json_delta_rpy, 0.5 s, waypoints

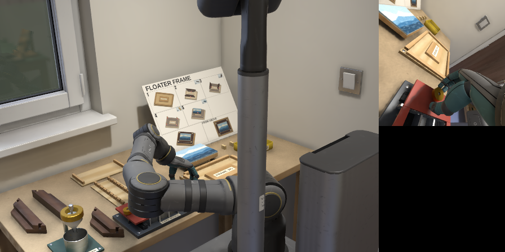R 425 -55 60, -4 1 -100, -32 -95 1, 35, tips 13 15 104, 18 63 105, 3 63 105. Base. Camera -564 708 749, 72 -58 -36, -64 -77 -4

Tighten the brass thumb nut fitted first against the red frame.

{"arm": {"position": {"x": 1.6, "y": -3.7, "z": 0.1}, "rotation": {"roll": 9.1, "pitch": 24.7, "yaw": 10.5}, "grip": 0.42, "thumb": {"thumb_x": 0.6, "thumb_y": 0.3, "thumb_z": -0.1}, "index": {"index_x": 0.0, "index_y": -1.0, "index_z": 0.0}, "middle": {"middle_x": 0.0, "middle_y": -1.0, "middle_z": 0.0}}, "base": {"forward": 0.0, "left": 0.1, "turn_left": 0.0}}
